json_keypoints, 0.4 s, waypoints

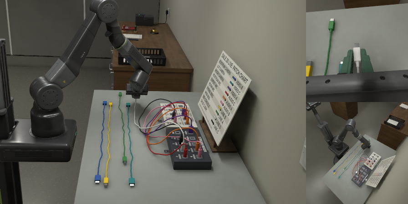R 459 341 913, -2 75 -67, 100 2 0, 15. Base. Camera 369 -1478 1664, 9 91 -39, 100 -8 6
{"arm": {"points": [460.9, 251.1, 993.3, 441.4, 340.1, 913.3, 476.1, 340.9, 913.3]}, "base": [0.0, 0.0, 0.000]}

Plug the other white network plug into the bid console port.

{"arm": {"points": [519.4, 232.5, 1088.1, 508.6, 274.9, 975.9, 528.6, 275.3, 975.9]}, "base": [0.0, 0.1, 0.000]}
